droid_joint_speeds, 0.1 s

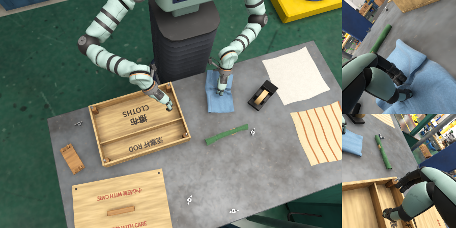R joints 33 63 -23 112 92 -81 29, 471 -263 1042, 0 0 -100, 82 57 0, 46, tips 12 10 104, 17 69 105, 3 69 105. L joints 26 24 -47 105 35 -84 63, 427 46 864, 2 -1 -100, -93 36 -2, 15, tips 12 -20 105, 18 -48 106, 4 -47 106. Torso joints 337. Base. Camera 849 -361 2091, -29 10 -95, 31 95 1

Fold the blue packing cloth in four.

[0.00, 0.00, 0.00, 0.00, 0.00, 0.00, 0.00, 0.43, 0.000, 0.000, 0.000, 0.000, 0.000, 0.000, 0.000, 0.000, 0.000, 0.00, 0.00, 0.00, 0.00, 0.00, 0.00, 0.00, 0.96, -0.004, -0.013, -0.004, 0.000, 0.020, -0.003, 0.000, 0.016, -0.004, 0.000, 0.000, 0.000, 0.00]
